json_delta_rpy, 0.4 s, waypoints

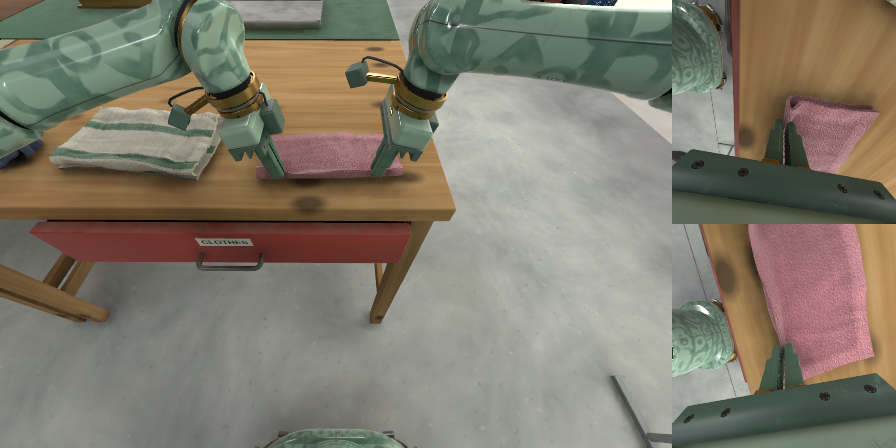R 591 -74 829, 4 25 -97, 100 -1 4, 5. L 588 104 829, 3 -21 -98, 100 0 3, 4. Base. Head 0 54. Camera 246 0 1143, 58 0 -81, 0 -100 0

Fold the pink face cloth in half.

{"right": {"position": {"x": -16.2, "y": -0.8, "z": -5.9}, "rotation": {"roll": -0.8, "pitch": 2.3, "yaw": 0.4}, "grip": 0.06}, "left": {"position": {"x": -16.3, "y": -0.2, "z": -4.9}, "rotation": {"roll": 0.5, "pitch": 2.0, "yaw": 0.0}, "grip": 0.06}, "base": {"forward": 0.1, "left": 0.0, "turn_left": 0.0}, "head": {"pan": 0.1, "tilt": 0.0}}
